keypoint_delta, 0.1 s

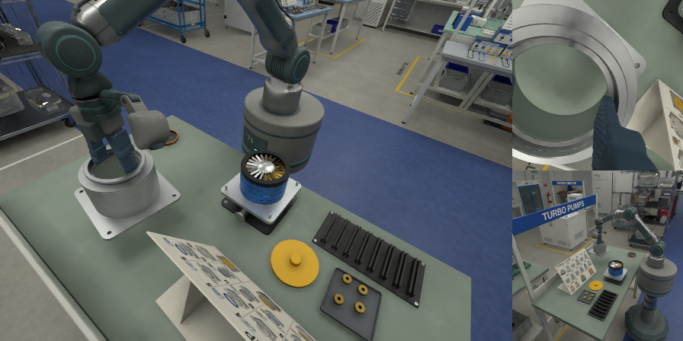R -256 397 398, 13 99 -5, 92 -14 -35, 74. Base. Camera 647, 7 69 72, 100 -10 0

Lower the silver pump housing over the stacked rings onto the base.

R547465515483501507511499493 B500500500
